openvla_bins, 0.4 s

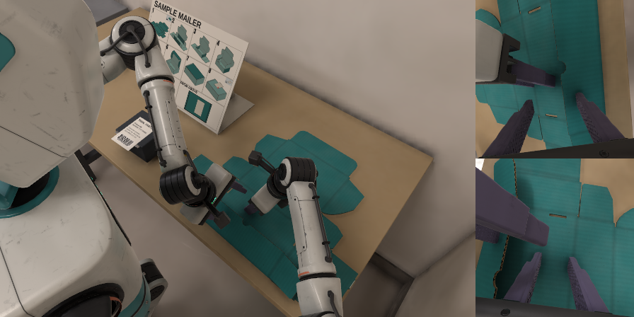R 49 122 889, -27 36 89, 68 -58 45, 45. L -15 112 836, 35 25 90, -58 81 1, 72. Base. Camera 790, 0 -62 -78

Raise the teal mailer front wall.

128 128 128 128 128 128 92 77 137 113 85 97 152 144 128 128 128
